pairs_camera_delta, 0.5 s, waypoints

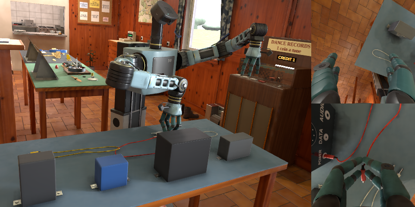R 60 124 1230, -17 96 21, -67 -27 69, 0, tips 19 -8 131, 19 6 131, -19 11 131, -19 -12 131. L 503 -166 1417, -9 95 29, -61 18 -77, 112, tips 19 66 131, 19 -66 131, -19 -66 131, -19 66 131. Base. Camera 571, 9 -95 -29

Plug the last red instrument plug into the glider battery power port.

R: position x=-40 y=-44 z=-78 rotation rx=+4.2 ry=+31.0 rz=+12.6 grip=+1 thumb thumb_x=+0 thumb_y=+1 thumb_z=+0 index index_x=+0 index_y=-4 index_z=-2 middle middle_x=+0 middle_y=-7 middle_z=-3 ring ring_x=+0 ring_y=+7 ring_z=-3 | L: position x=+0 y=+0 z=+0 | base forward=+0 left=+0 turn_left=+0.0
